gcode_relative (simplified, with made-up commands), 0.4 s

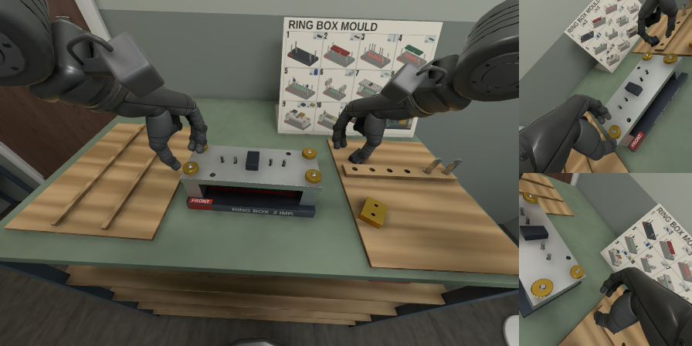R 508 -219 98, -1 0 -100, 96 29 -1, 35, tips 15 22 125, 23 71 126, 6 72 126, -10 40 66, -21 39 59. L 477 95 127, 0 0 -100, -88 47 0, 35, tips 15 -22 124, 24 -72 126, 6 -71 126, -10 -40 66, -22 -39 60. Base. Head -4 30. Camera 227 -8 337, 68 -7 -73, -8 -100 2

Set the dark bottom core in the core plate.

T1 G91 G1 X46.8 Y-64.6 Z-36.5 A0.2 B-0.2 C15.2 S35.2
T2 G91 G1 X-0.1 Y-0.3 Z0.1 A0.0 B0.0 C0.0 S34.5
